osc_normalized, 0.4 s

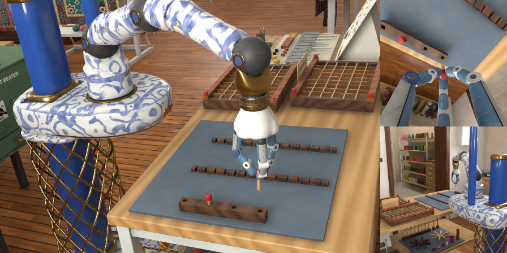R 615 -321 134, 0 -1 -100, 100 -1 0, 9, tips 0 -13 146, 11 6 146, -11 6 147. Base. Camera 870 -1144 671, -39 81 -44, 92 38 -12

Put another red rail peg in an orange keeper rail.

[0.000, 0.000, 0.000, 0.000, 0.000, 0.000, 1.00, 0.000, 0.000, 0.000, 0.000, 0.000, 0.000, 0.000, 0.000, 0.000, 0.010, 0.405, 0.007]
